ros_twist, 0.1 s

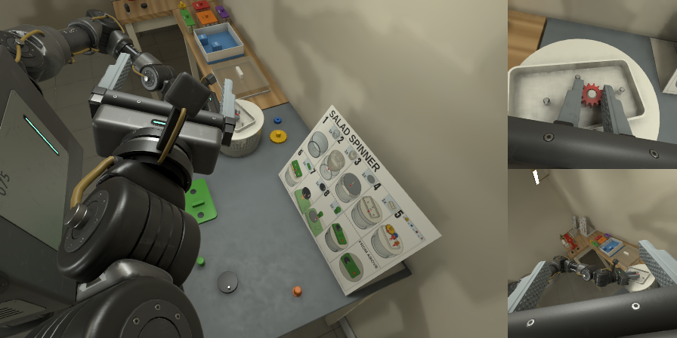R 387 -53 603, 27 96 -7, 91 -28 -31, 110. L 529 355 135, 80 0 -60, 0 -100 0, 23. Camera 395 -358 818, 16 56 -81, 96 -29 -2

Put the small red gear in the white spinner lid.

right_twist: {linear: {x: 0.000, y: 0.000, z: 0.000}, angular: {x: 0.00, y: 0.00, z: 0.00}}
right_gripper: {position: 0.110}
left_twist: {linear: {x: 0.004, y: 0.001, z: -0.004}, angular: {x: 0.00, y: 0.00, z: 0.00}}
left_gripper: {position: 0.000}
